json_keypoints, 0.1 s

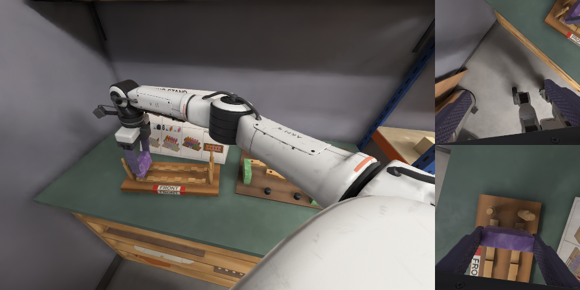R 649 -74 99, 9 11 -99, 77 -64 0, 83. L 480 216 404, 0 0 -100, 0 -100 0, 128. Base. Head -36 40. Camera 139 -50 533, 62 -45 -64, -59 -81 0
{"right": {"points": [638.6, -87.7, 218.2, 609.6, -41.4, 99.6, 689.1, -107.3, 99.4]}, "left": {"points": [480.1, 215.6, 524.3, 480.2, 141.5, 404.3, 480.2, 289.5, 404.3]}, "base": [0.0, 0.0, 0.000], "head": [-0.627, 0.697]}

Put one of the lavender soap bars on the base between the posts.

{"right": {"points": [637.3, -88.0, 214.2, 611.7, -45.0, 95.6, 684.2, -104.1, 95.4]}, "left": {"points": [480.1, 215.8, 524.3, 480.2, 141.8, 404.4, 480.1, 289.8, 404.3]}, "base": [-0.2, 0.1, 0.000]}
